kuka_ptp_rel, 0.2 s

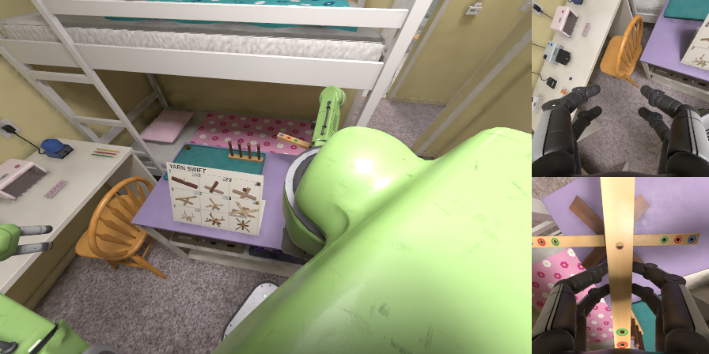R joints 67 27 52 30 53 -139 -113, 295 -704 223, 1 0 -100, -16 99 0, 25, tips 18 -20 145, 18 21 146, -18 21 146, -18 -20 145. L joints 0 -9 90 58 47 -131 97, 598 193 407, 57 0 -82, -54 -75 -38, 56, tips 18 36 146, 18 -36 146, -18 -36 146, -18 36 146. Torso joints 736. Base. Head -50 52. Camera 79 -61 816, 39 -47 -79, -77 -64 0

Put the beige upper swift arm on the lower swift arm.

R: PTP_REL {A1 0.19, A2 0.93, A3 -2.31, A4 0.45, A5 -1.18, A6 1.73, A7 -1.42}
R: GRIP(10.3)
L: PTP_REL {A1 -0.11, A2 -0.27, A3 0.24, A4 0.19, A5 0.01, A6 -0.16, A7 0.15}
L: GRIP(55.8)
